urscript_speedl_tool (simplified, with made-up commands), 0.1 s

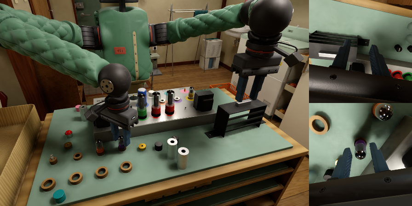R -105 417 468, 0 100 0, -83 0 55, 35. L 263 260 476, 0 100 0, -97 0 -25, 36. Base. Camera 470, 0 51 86, 100 0 0

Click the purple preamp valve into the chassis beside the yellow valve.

right: speedl(in_tool([0.000, 0.000, 0.000, 0.00, 0.00, 0.00]), a=5)
right: rq_move(236)
left: speedl(in_tool([0.000, 0.000, 0.000, 0.00, 0.00, 0.00]), a=5)
left: rq_move(171)
set_base([0.000, 0.000, 0.00])
